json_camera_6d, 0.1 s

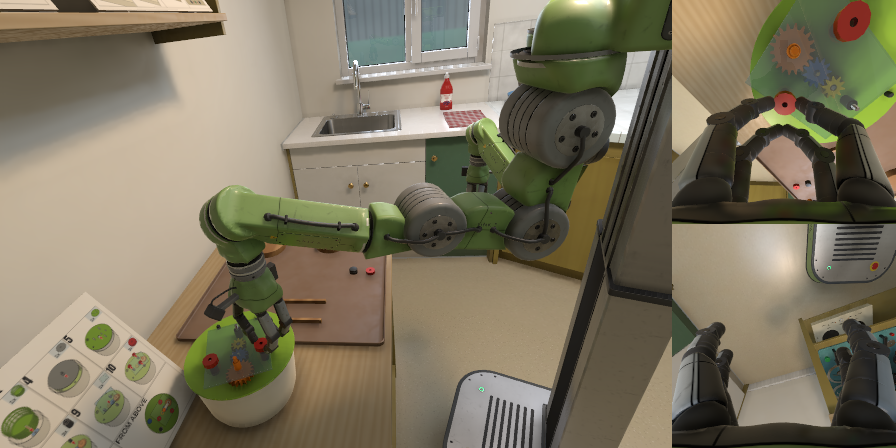R 492 -72 1259, 12 86 49, -46 48 -74, 126, tips 18 -74 147, 18 74 147, -18 74 147, -18 -74 147. L -125 205 657, 12 86 49, -78 -23 59, 20, tips 19 19 146, 18 -17 146, -18 -7 146, -18 4 146. Base. Camera 647, -12 -86 -49
{"right": {"position": [0.492, -0.072, 1.259], "rotation": [0.880, 0.138, -0.455, -0.461, 0.484, -0.744], "gripper": 0.126, "thumb": [0.018, -0.074, 0.147], "index": [0.018, 0.074, 0.147], "middle": [-0.018, 0.074, 0.147], "ring": [-0.018, -0.074, 0.147]}, "left": {"position": [-0.125, 0.205, 0.657], "rotation": [-0.617, 0.451, -0.645, -0.778, -0.227, 0.586], "gripper": 0.020, "thumb": [0.019, 0.019, 0.146], "index": [0.018, -0.017, 0.146], "middle": [-0.018, -0.007, 0.146], "ring": [-0.018, 0.004, 0.146]}, "base": [0.000, 0.000, 0.000]}

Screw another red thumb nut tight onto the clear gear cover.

{"right": {"position": [0.491, -0.072, 1.258], "rotation": [0.880, 0.138, -0.455, -0.461, 0.484, -0.744], "gripper": 0.126, "thumb": [0.018, -0.074, 0.147], "index": [0.018, 0.074, 0.147], "middle": [-0.018, 0.074, 0.147], "ring": [-0.018, -0.074, 0.147]}, "left": {"position": [-0.119, 0.210, 0.651], "rotation": [-0.923, 0.278, -0.265, -0.365, -0.422, 0.830], "gripper": 0.005, "thumb": [0.019, 0.006, 0.141], "index": [0.019, 0.002, 0.139], "middle": [-0.018, 0.012, 0.136], "ring": [-0.018, -0.014, 0.136]}, "base": [0.000, 0.000, 0.000]}
